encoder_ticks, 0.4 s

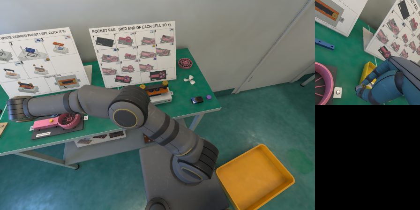R joints -47 47 31 62 -57 91 115, 374 411 90, 0 0 -100, 81 -59 0, 1, tips 14 31 104, 13 50 105, 6 38 54. Torso joints 442. Base. Camera 7 144 600, 52 -13 -84, -23 -97 0
1510,2582,2400,2756,1399,3088,3357,1,14,31,104,13,50,105,6,38,54,442,0,0,2048

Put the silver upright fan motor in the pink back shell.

1504,2589,2403,2743,1385,3070,3320,0,15,37,102,14,43,103,6,38,54,442,0,0,2048
